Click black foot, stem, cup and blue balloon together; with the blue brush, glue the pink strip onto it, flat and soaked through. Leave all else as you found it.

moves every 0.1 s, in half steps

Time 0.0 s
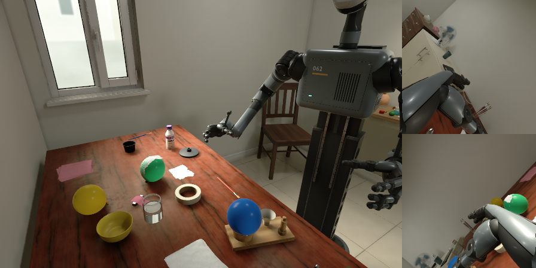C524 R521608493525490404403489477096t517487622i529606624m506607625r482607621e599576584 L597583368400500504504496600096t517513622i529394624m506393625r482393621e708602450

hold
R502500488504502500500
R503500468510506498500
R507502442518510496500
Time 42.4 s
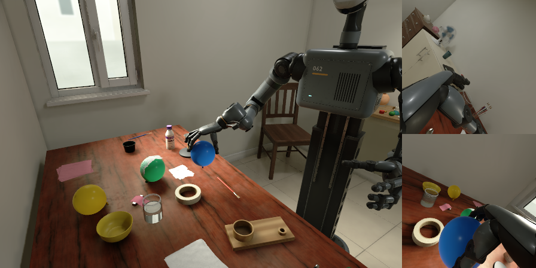C524 R500620480477597491403477500096t518481620i529603622m506603622r480626608e577592563 L597583368400500504504496600096t517513622i529394624m506393625r482393621e708602450

R468486601504528500500e525484533
R470486601504526502500e525484529
R470484601504526502500e525484527
R472484601506526502500e522486524
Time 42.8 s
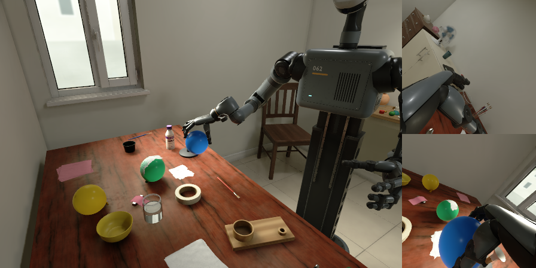C524 R494617503476597498405477519096t518481620i529602622m506603622r480626608e583588570 L597583368400500504504496600096t517513622i529394624m506393625r482393621e708602450

R474484601506526504500e520486522
R474484601506526504500e518486522
R474480601506526506500e516486518
R476480601506526506500e516488516
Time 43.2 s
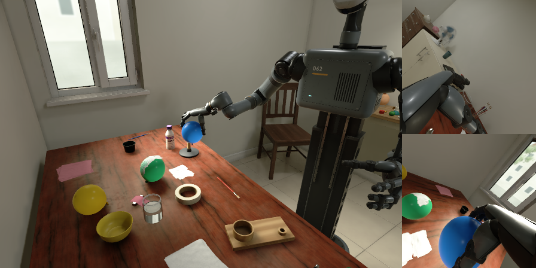C524 R488613525473596507411473536096t518481620i529602622m506603622r480626608e587585575 L597583368400500504504496600096t517513622i529394624m506393625r482393621e708602450

R478480600508526506500e514488514
R478480598508524506500e512488512
R480488592506522506500e510492510
R484500578506520506500e510496506
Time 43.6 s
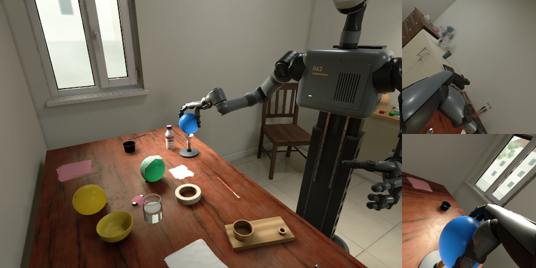C524 R483610547472595516420468550096t518481620i529602622m506603622r480626608e590582578 L597583368400500504504496600096t517513622i529394624m506393625r482393621e708602450

R491514546
R496522514
R500516500
hold
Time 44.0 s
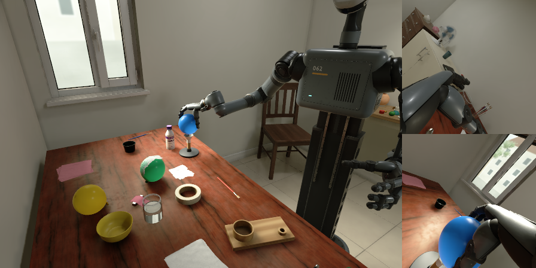C524 R482613550471594519422466552096t518480619i529603622m506603622r480626608e592583578 L597583368400500504504496600096t517513622i529394624m506393625r482393621e708602450

hold
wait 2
R496506498
R494512496
R496516498
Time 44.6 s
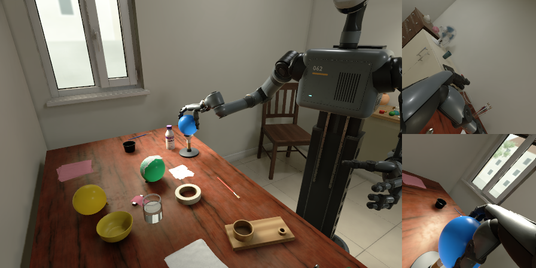C524 R482615550471594519422466552096t518480619i529603622m506603622r480626608e591583577 L597583368400500504504496600096t517513622i529394624m506393625r482393621e708602450

R498518500500502500500
hold
hold
hold
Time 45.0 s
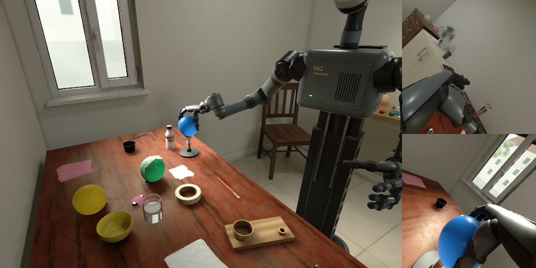C524 R482616550471594519422466553096t518479619i529603621m506603622r480626608e591584576 L597583368400500504504496600096t517513622i529394624m506393625r482393621e708602450

Rt500505502i500497500m500496500
R500508502t500502501i500499500m500499500
Rt500499500i500501500m500501500
Rt500499499i500502500r500502499
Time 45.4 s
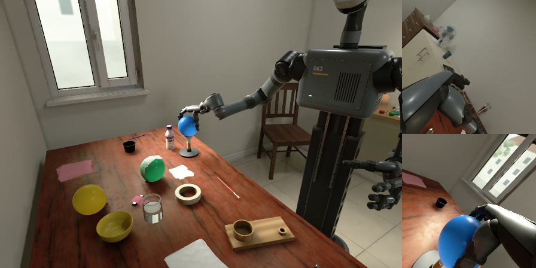C524 R481616550472594519422466553096t518478618i529604621m506604622r480626608e591584576 L597583368400500504504496600096t517513622i529394624m506393625r482393621e708602450

Rt500499499i500502500m500502500r500503498
Rt500497498i500502500m500502500r500504497
Rt500496496i500505500m500507500r500504496
Rt499493496i501510497m500511497r500502497
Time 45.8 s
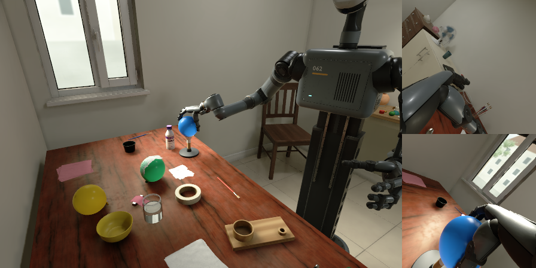C524 R481617550472594519422466553096t518476616i529609621m506609622r480630605e591584576 L597583368400500504504496600096t517513622i529394624m506393625r482393621e708602450

Rt499491493i502514493m500514494
Rt499487490i502515490m500515491
Ri502515488m500513490
Rm500511491
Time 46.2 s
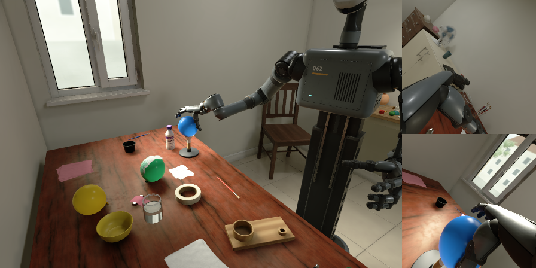C524 R481617550472594519422466553096t517464607i531627609m506626612r480631604e591584576 L597583368400500504504496600096t517513622i529394624m506393625r482393621e708602450

hold
hold
hold
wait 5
R500516496
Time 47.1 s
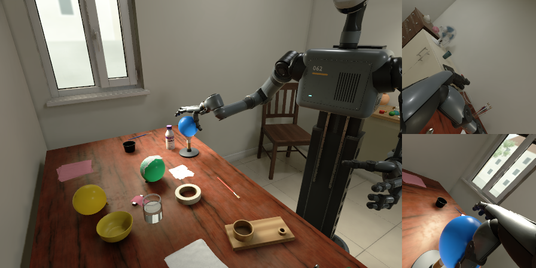C524 R481617550472594519422466552096t517463607i532630606m506631607r480631604e591584576 L597583368400500504504496600096t517513622i529394624m506393625r482393621e708602450

R500532494
R500536494e500504496
R500534494e498502498
R500530498
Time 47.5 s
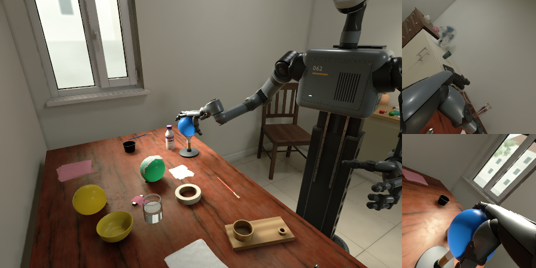C524 R481624549472594519422466552096t517463607i532630606m506631607r480631604e591585575 L597583368400500504504496600096t517513622i529394624m506393625r482393621e708602450

R500524500
R500530502i500499501
R498540504
R498544506i500497502
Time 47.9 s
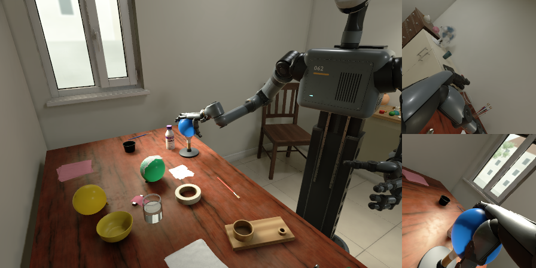C524 R481626547469593519422464552096t517463607i532632605m506632607r480631604e591586574 L598583367400500504504496600096t517513622i529394624m506393625r482393621e708602450

R500552508t500499499
R500562510i500497502
R500570512i500497502
R500572512m500498501
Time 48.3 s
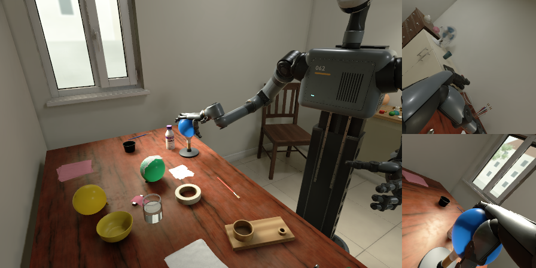C524 R481626547468593520423462551096t517463606i532631605m506632606r480631604e590587573 L599583367400499504504496600096t517513622i529394624m506393625r482393621e708602450

R500568512i500497503m500498502
R486512506500500498500
R486512506m500498502
Rm500498501
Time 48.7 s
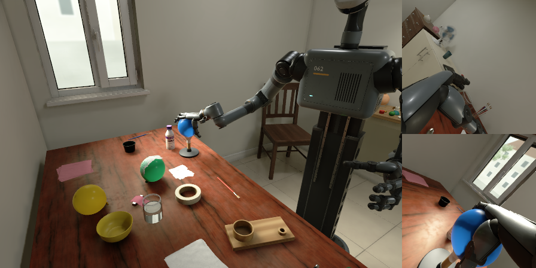C524 R479626547468593521423462551096t517463606i532629607m506631608r480631604e590587573 L597583368400500504504496600096t517513622i529394624m506393625r482393621e708602450

hold
hold
R496514504
R496512504i500499500
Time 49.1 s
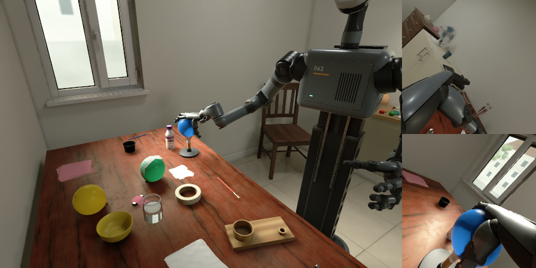C524 R480626547468593520423462551096t517463606i532628608m506630608r480631604e591587573 L597583368400500504504496600096t517513622i529394624m506393625r482393621e708602450

R498510504i500500499m500501500
R498508504
R498506504i500501500
R498506502i500501500
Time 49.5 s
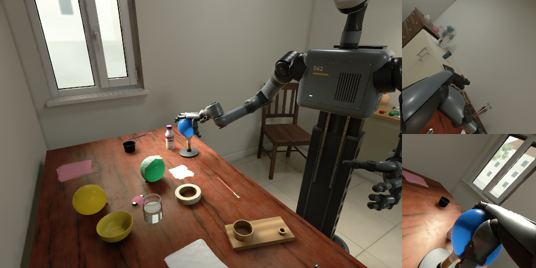C524 R480626547468593520423462551096t517463606i532629607m506631608r480631604e591587573 L597583368400500504504496600096t517513622i529394624m506393625r482393621e708602450

R500504502i500501500
R500502502m500500499
R500502502t499500499
R500500502
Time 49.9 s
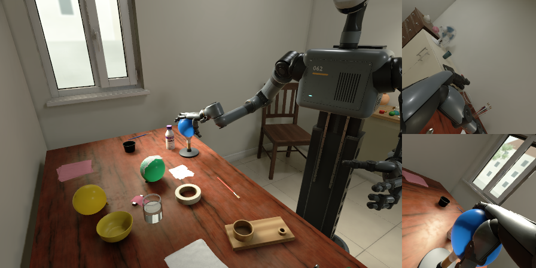C524 R480625547468593520423463551096t517463606i532630606m506631607r480631604e591587573 L597583368400500504504496600096t517513622i529394624m506393625r482393621e708602450

R502486506498500498500
R502470512498500496500e500486512
R504460514498500494500e498482516
R504462512e498486512
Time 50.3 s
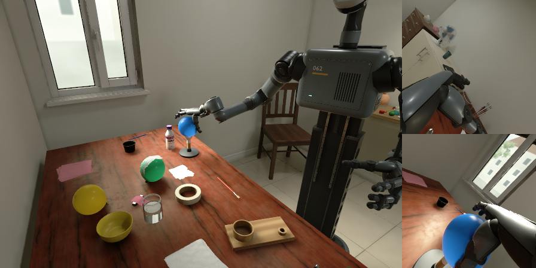C524 R481619550471594519422466552096t517464607i532630606m506631607r480631604e592585576 L597583368400500504504496600096t517513622i529394623m506393625r482393621e708602450

R504478506500502498500t500499499
hold
R500500500
hold
hold
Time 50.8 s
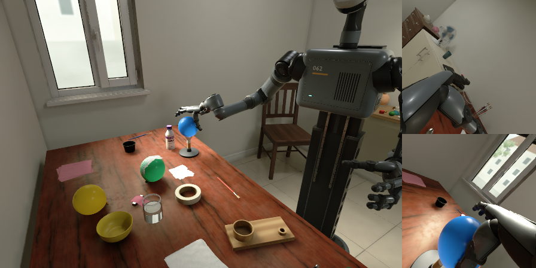C524 R481617550472594519422466552096t517464607i532630606m506631607r480631604e591584576 L597583368400500504504496600096t517513622i529394624m506393625r482393621e708602450

R506482496
R512462492
R518440488
R522426480498498500500e496488510
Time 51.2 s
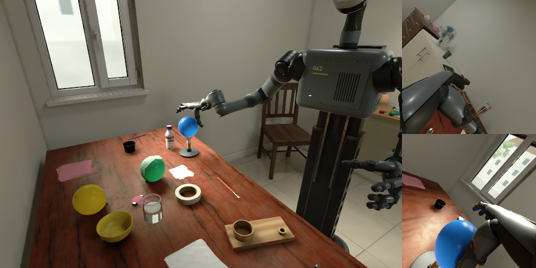C524 R484610549472594519422466553096t517464607i532630606m506631607r480631604e592583577 L597583368400500504504496600096t517513622i529394624m506393625r482393621e708602450

R517434462494492500500e492490508
R509456444490484500500e490498500
R496484428484478502500e492506492
R488508416480472504500e496510488
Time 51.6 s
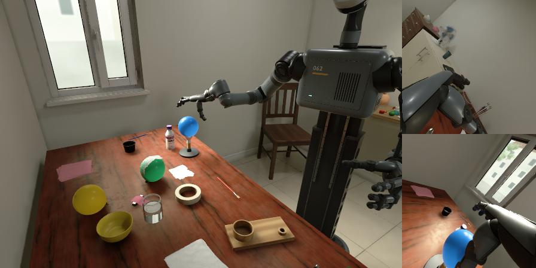C524 R486600537469595509417469546096t517464607i532630606m506631607r480631604e590583577 L597583368400500504504496600096t517513622i529394623m506393625r482393621e708602450

R490516410478470506500e500514488
R494516410476470507500e500514488
R498512408474470505500e500514486
R502508410474472505500e500514486 L500500500
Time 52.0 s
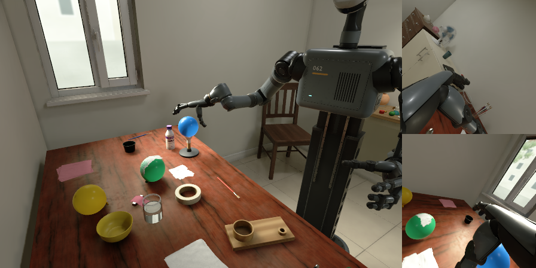C524 R484602516466593485409472532096t517464607i532630606m506631607r480631604e589586574 L597583368400500504504496600096t517513622i529394624m506393625r482393621e708602450

R506504408474472507500e502516486
R510500408474472507500e502516484
R514494412474474507500e502514484
R518490412472474507500e502514484
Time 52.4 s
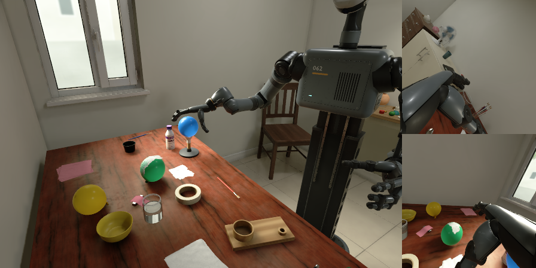C524 R486602495467586461406472517096t517464607i532630606m506631607r480631604e589589571 L597583368400500504504496600096t517513622i529394623m506393625r482393621e708602450

R520488414472474505500e502514484
R524484415472474505500e500514484
R528480417470474507500e502514484
R530476421470476507500e502514484
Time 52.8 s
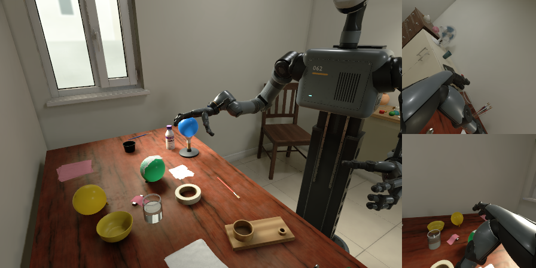C524 R492598476474574438405470505096t517464607i532630606m506631607r480631604e589592567 L597583368400500504504496600096t517513622i529394624m506393625r482393621e708602450

R532472425472476507500
R534470427472476505500
R529474441476482505500
R521480462482488502500
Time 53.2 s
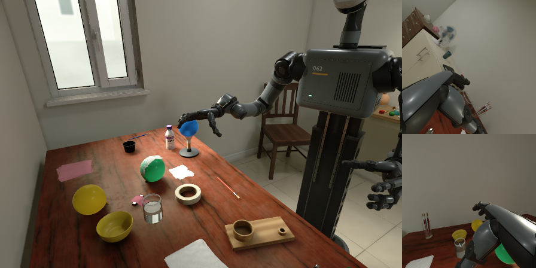C524 R499591460482559421406466495096t517464607i532630606m506631607r480631604e589595563 L597583368400500504504496600096t517513622i529394624m506393625r482393621e708602450

R512490482490492502500
R504498494
R500500500500500500500
hold
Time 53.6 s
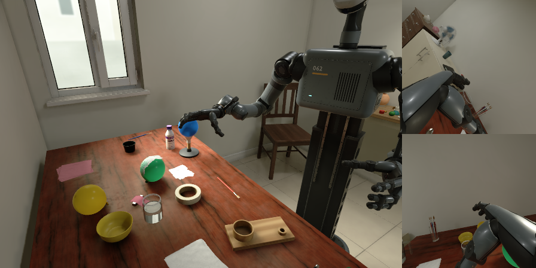C524 R501590457485556418406465494096t517464607i532630606m506631607r480631604e589595563 L597583368400500504504496600096t517513622i529394624m506393625r482393621e708602450

hold
hold
R500492500e498488502 L500492500e500490500
R500478500e498474502 L500476500e500476500
R500464502e500462502 L500462500e500464500
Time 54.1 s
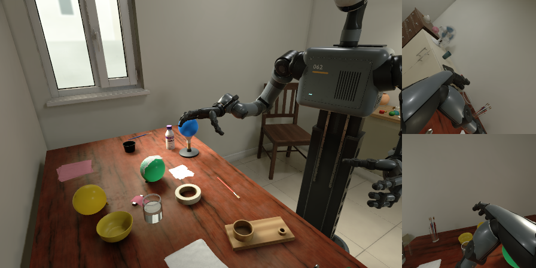C524 R501587457485556418406465494096t517464607i532630606m506631607r480631604e589593563 L597580368400500504504496600096t517513622i529394624m506393625r482393621e708600450

R500452502e498458502 L500452500e494462504
R500448500e496456502 L500448500e492462506
R500452500e496458500 L500454500e496460504
R500458500e500460500 L500458500e500460500
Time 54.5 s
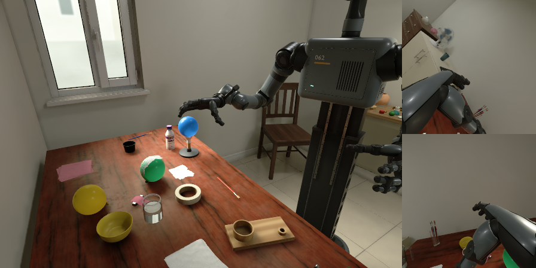C524 R501576458485556418406465494096t517464607i532630606m506631607r480631604e588583563 L597570368400500504504496600096t517513622i529394624m506393625r482393621e706591450

R500462500e502460500 L500462500e502458500
R500460500e500460500 L500460500e500458500
R500462500e500460500 L500460500e502458500
R500468500e504462498 L500466500e508456496
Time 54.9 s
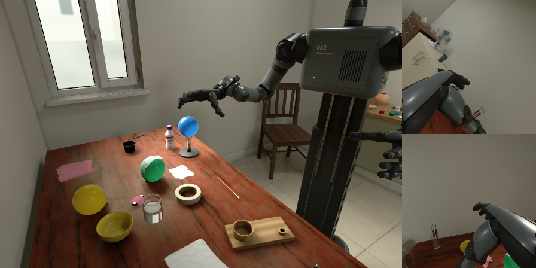C524 R501568458485556418406465494096t517464607i532630606m506631607r480631604e588574563 L597561368400500504504496600096t517513622i529394623m506393625r482393621e706582450

R500480500e506470498 L500480500e512462492
hold
hold
hold
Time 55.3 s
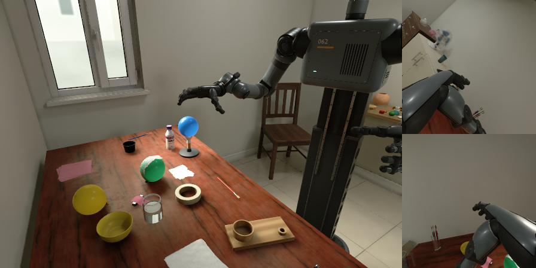C524 R501565457485556418406465494096t517464607i532630606m506631607r480631604e589570563 L597558368400500504504496600096t517513622i529394623m506393625r482393621e708577449

hold
hold
B500500499
B500500494
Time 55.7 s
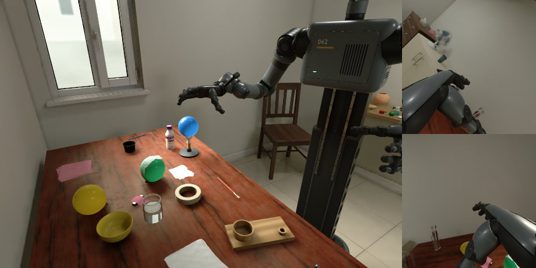C524 R501565458484556418406465494096t517464607i532630606m506631607r480631604e589570563 L597558368400500504504496600096t517513622i529394623m506393625r482393621e708577449

B500500486
B500500476
L498500502 B500500468
R500500504 B500500461
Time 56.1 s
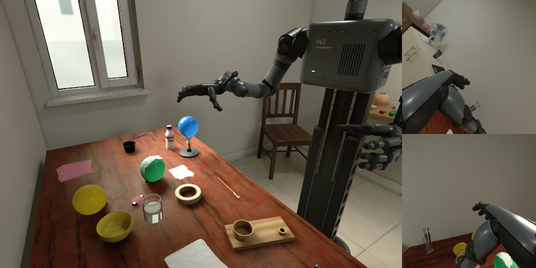C524 R498565469478556420406465501096t517464607i532630606m506631607r480631604e593570567 L587558372401500512512496599096t517513622i529394623m506393625r482393621e705577446

B500500455
R500500502 B500500448
B500500442
L498500502 B500500437
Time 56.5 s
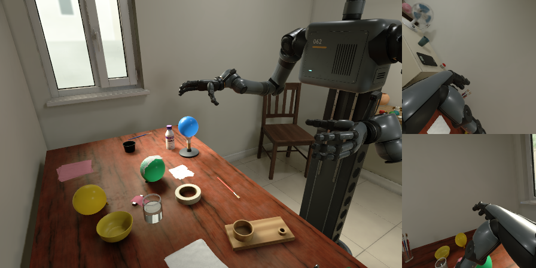C524 R496565495466556425408465516096t517464607i532630606m506631607r480631604e605570575 L568558384404500527527496596096t517513622i529394623m506393625r482393621e697577438

B500500432
R500500502 B500500428
B500500423
B500500420
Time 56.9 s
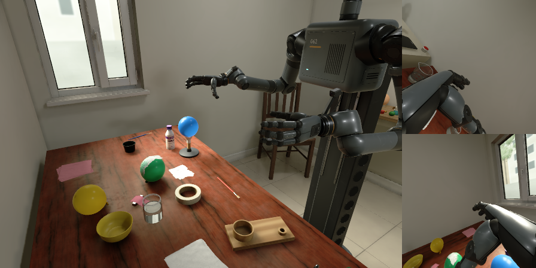C524 R500565529450556434414465536096t517464607i532630606m506631607r480631604e624570583 L546558406412500548548496588096t517513622i529394623m506393625r482393621e684577430

B500500418
B500500417
B500500416
B500500417
